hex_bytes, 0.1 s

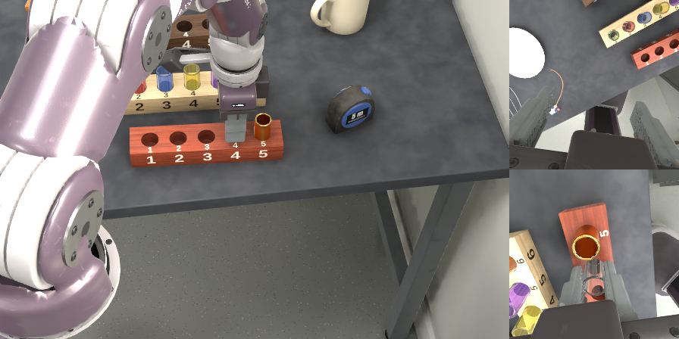R 5 992 771, 0 100 1, 9 1 -100, 24. L -255 748 821, 0 100 0, 84 0 -54, 94. Camera 1051, 3 82 57, 100 -3 0

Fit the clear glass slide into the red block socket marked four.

800801805800800800D387FB8007FE800800800000
